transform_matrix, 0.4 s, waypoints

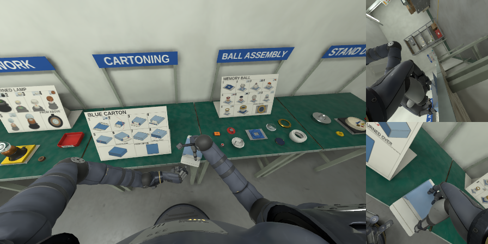R 455 -103 56, -13 0 -99, 99 4 -13, 67, tips 15 -12 123, 15 97 126, 6 43 74, -10 40 66, -21 39 59. L 374 -46 14, 69 -71 -13, 71 70 -5, 0, tips 21 -44 80, 18 -48 124, 6 -43 75, -10 -40 66, -22 -39 60. Base. Head -6 50. Camera 125 -8 713, 64 -7 -77, -10 -99 0
right matrix: -0.038 0.991 -0.129 0.455 0.999 0.039 0.000 -0.103 0.005 -0.129 -0.992 0.056; gripper: 0.067; thumb: 0.015 -0.012 0.123; index: 0.015 0.097 0.126; middle: 0.006 0.043 0.074; ring: -0.010 0.040 0.066; little: -0.021 0.039 0.059
left matrix: -0.126 0.712 0.691 0.374 0.059 0.701 -0.711 -0.046 -0.990 -0.049 -0.130 0.014; gripper: 0.000; thumb: 0.021 -0.044 0.080; index: 0.018 -0.048 0.124; middle: 0.006 -0.043 0.075; ring: -0.010 -0.040 0.066; little: -0.022 -0.039 0.060
base: 0.000 0.000 0.000
head: -0.104 0.873

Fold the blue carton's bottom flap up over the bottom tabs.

right matrix: -0.037 0.986 -0.164 0.442 0.999 0.037 -0.006 -0.101 0.001 -0.164 -0.986 0.048; gripper: 0.054; thumb: 0.015 -0.011 0.123; index: 0.016 0.092 0.127
left matrix: -0.144 0.699 0.701 0.366 0.067 0.713 -0.697 -0.049 -0.987 -0.053 -0.150 0.021; thumb: 0.021 -0.045 0.080; index: 0.018 -0.048 0.125; ring: -0.010 -0.040 0.067
